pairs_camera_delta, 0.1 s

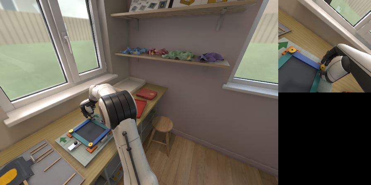R -394 193 857, 0 87 48, -84 -27 48, 31, tips 22 40 177, 33 92 178, 9 93 178, -14 57 94, -30 56 84. Base. Camera 1452, 0 -87 -49

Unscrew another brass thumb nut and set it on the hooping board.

position x=+0 y=+0 z=-1 rotation rx=+0.0 ry=+8.4 rz=+4.6 thumb thumb_x=+0 thumb_y=+0 thumb_z=+0 ring ring_x=+0 ring_y=+0 ring_z=+0 little little_x=+0 little_y=+0 little_z=+0 | base forward=+0 left=+0 turn_left=+0.0
